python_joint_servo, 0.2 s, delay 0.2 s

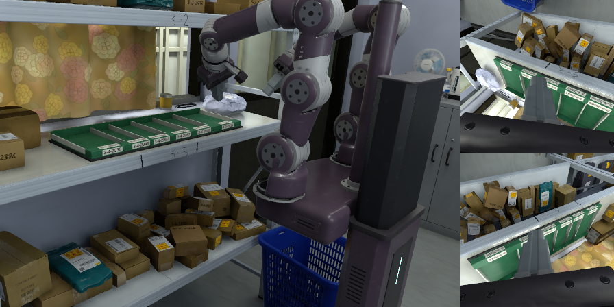R joints 10 -7 -15 134 -139 -58 144, 350 -114 722, 35 50 -79, -21 86 46, 0. L joints 10 -14 -1 126 -139 -58 144, 358 118 727, 37 -50 -79, 21 87 -45, 0. Torso joints 629. Base. Camera -494 1018 956, 62 -72 -31, -74 -67 7
right.servo_j([0.176, -0.123, -0.266, 2.347, -2.424, -1.008, 2.508])
right.gripper.move(0.000)
left.servo_j([0.180, -0.243, -0.017, 2.198, -2.427, -1.004, 2.513])
left.gripper.move(0.000)
torso.move(0.629)
base.move(0.000, 0.000, 0.000)

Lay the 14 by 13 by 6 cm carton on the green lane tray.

right.servo_j([0.178, -0.128, -0.271, 2.325, -2.436, -1.033, 2.530])
left.servo_j([0.178, -0.256, -0.006, 2.170, -2.440, -1.026, 2.540])
torso.move(0.597)
